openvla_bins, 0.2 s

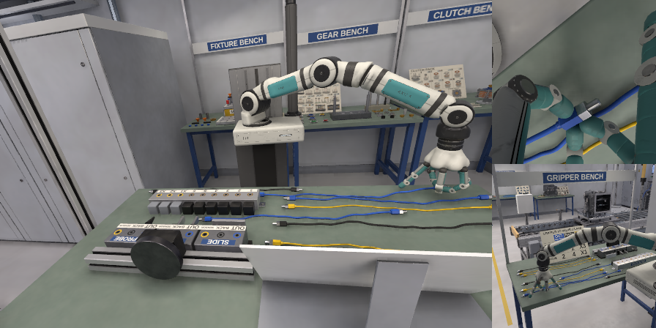R 642 85 741, 14 91 39, -15 40 -90, 13, tips 0 -15 132, 100 -32 140, 8 12 132, -8 12 132, -99 -32 141. Base. Camera 473, -11 -91 -41

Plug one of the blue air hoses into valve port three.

150 128 129 126 130 128 0 128 128 128 128 128 128 128 128 128 128 128 128 128 128 128 128 128 128
